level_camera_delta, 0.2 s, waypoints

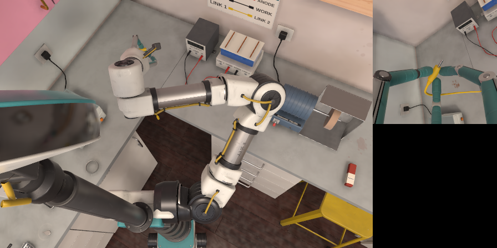R -212 770 589, -6 65 76, 6 76 -65, 11, tips 0 -10 200, 10 9 199, -10 9 200. Base. Camera 2282, -8 92 38, 100 8 0

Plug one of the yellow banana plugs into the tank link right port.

R500500500500500500489t500518494i500488498m500488498 B500500500
